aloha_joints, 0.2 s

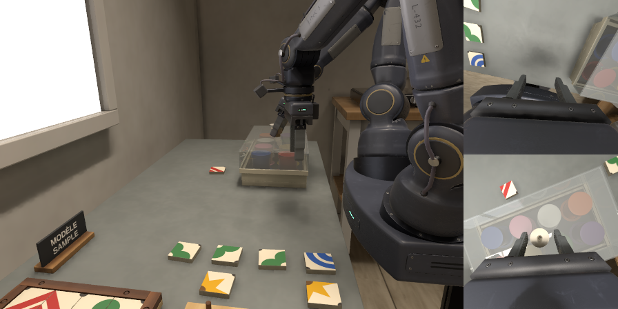R joints 27 -3 18 136 -52 25 47, 361 -302 132, 42 -12 -90, -29 -96 0, 54. L joints -44 25 1 115 -18 56 65, 302 -1 152, 0 0 -100, 14 -99 0, 60. Torso joints 457. Base. Camera 320 740 366, 18 -94 -29, -98 -18 -3
[-0.762, 0.428, 0.026, 2.015, -0.309, 0.977, 1.142, 0.54, 0.472, -0.058, 0.309, 2.378, -0.912, 0.443, 0.824, 0.49, 0.457, 0.000, 0.000, 0.000]

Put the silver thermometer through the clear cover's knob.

[-0.761, 0.428, 0.026, 2.015, -0.309, 0.978, 1.142, 0.54, 0.446, -0.110, 0.302, 2.349, -0.782, 0.501, 0.711, 0.56, 0.457, 0.000, 0.000, 0.000]
